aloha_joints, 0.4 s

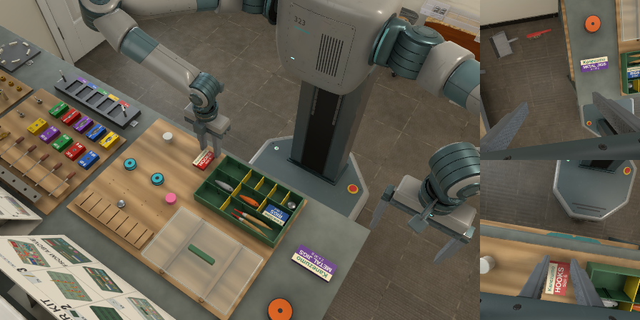R joints 101 38 -119 136 -99 69 96, 416 -168 34, -1 0 -100, -3 100 0, 41. L joints 104 69 -83 113 -77 106 -134, 494 422 259, 0 0 -100, 0 -100 0, 128. Torso joints 653. Base. Camera 975 352 1053, -46 -34 -82, -57 82 -1
[1.822, 1.213, -1.451, 1.977, -1.344, 1.858, -2.339, 1.00, 1.768, 0.664, -2.073, 2.369, -1.735, 1.198, 1.671, 0.32, 0.653, 0.000, 0.000, 0.000]

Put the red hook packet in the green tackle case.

[1.823, 1.212, -1.451, 1.975, -1.343, 1.859, -2.340, 1.00, 1.873, 0.647, -2.023, 2.322, -1.529, 1.221, 1.475, 0.28, 0.652, 0.000, 0.000, 0.001]
